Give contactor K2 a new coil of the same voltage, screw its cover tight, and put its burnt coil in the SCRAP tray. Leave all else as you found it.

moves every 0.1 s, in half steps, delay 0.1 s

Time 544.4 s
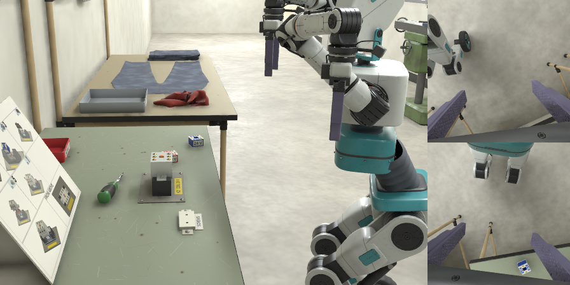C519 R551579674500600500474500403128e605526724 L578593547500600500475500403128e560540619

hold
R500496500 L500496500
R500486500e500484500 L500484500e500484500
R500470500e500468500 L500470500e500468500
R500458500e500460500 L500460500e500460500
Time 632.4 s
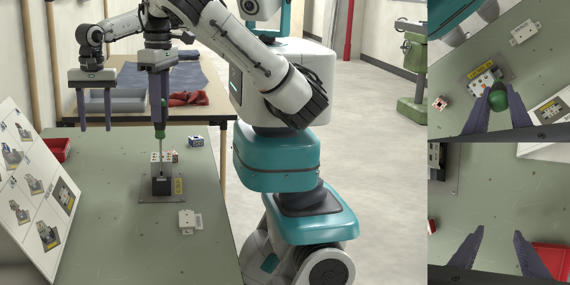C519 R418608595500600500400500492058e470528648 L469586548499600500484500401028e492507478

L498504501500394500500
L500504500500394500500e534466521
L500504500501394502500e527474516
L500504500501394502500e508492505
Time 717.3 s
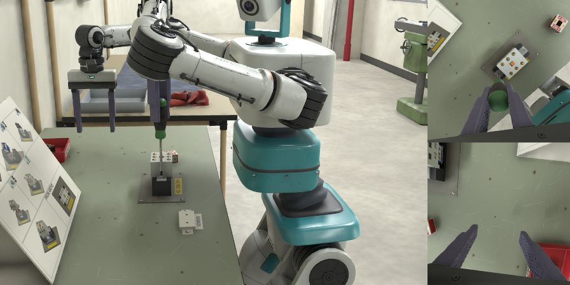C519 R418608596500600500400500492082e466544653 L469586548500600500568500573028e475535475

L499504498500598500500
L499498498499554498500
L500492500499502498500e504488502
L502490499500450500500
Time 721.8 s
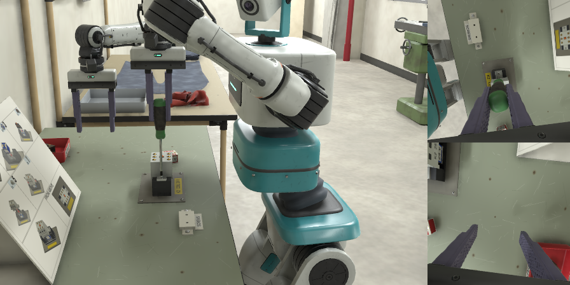C519 R418608596500600500400500492082e466544653 L469586548500600500401500512028e482521474

L500506500501606497500
L500506500499606498500e481534500
L502506499502606499500
L501506497502606499500e484532501
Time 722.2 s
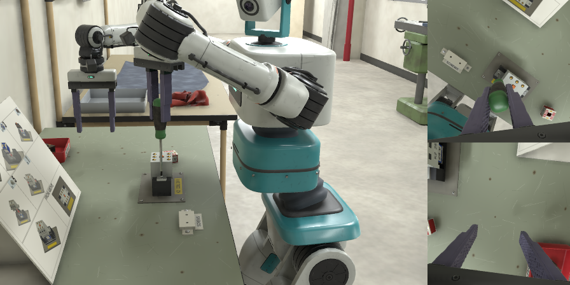C519 R418608596500600500400500492082e466544653 L469586548500600500432500573028e479526474

L501506497501606497500
L500504500499606498500
L500504500499606498500e486530504
L501504497499606498500e492518503
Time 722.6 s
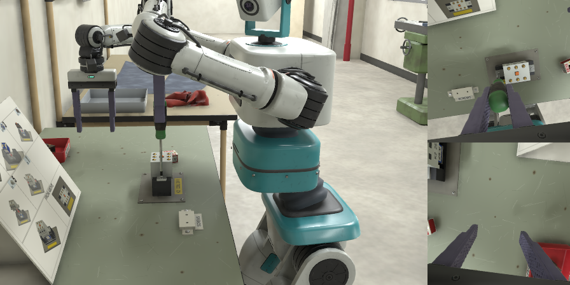C519 R418608596500600500400500492082e466544653 L469586548500600500514500599028e475534475

L501504497500608500500e499504498
L499504498499608498500e497508499
L499504498499606498500
L499504498499596498500
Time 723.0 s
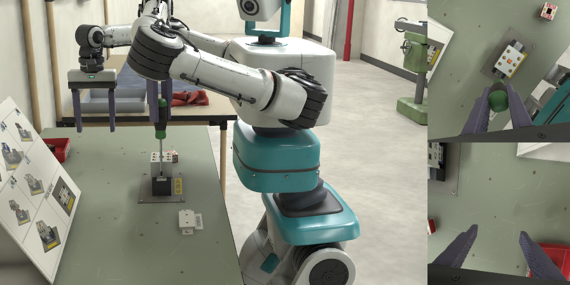C519 R418608596500600500400500492082e466544653 L469586548500600500581500559028e474537475

L499498498500554500500e496508505
L499492498500502500500
L501490497500452500500
L502494499500416500500
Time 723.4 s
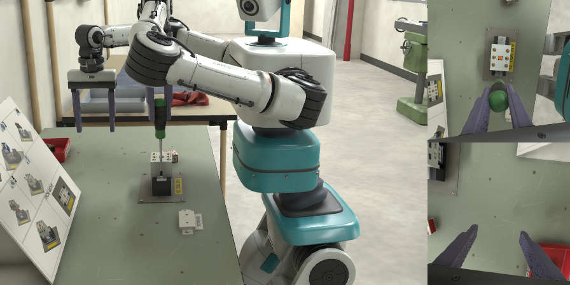C519 R418608596500600500400500492082e466544653 L469585548500600500593500538028e474536475

L501498502500400500500e512470497
L501500502500398500500
L500500500500398500500e514472496
L500500500500398500500
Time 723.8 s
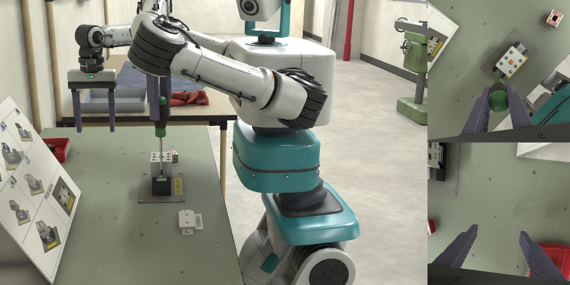C519 R418608596500600500400500492082e466544653 L469585548500600500542500591028e477530475

L500498500500398500500e515470498
L500500500500398500500
L500500500500398500500e517468501
L501500502500398500500
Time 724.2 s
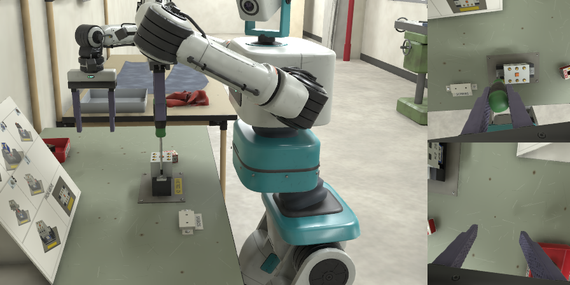C519 R418608596500600500400500492082e466544653 L469585548501600500465500594028e481524474

L501498502500398500500
L500500500500398500500
L500500500500398500500
L500500500499398498500
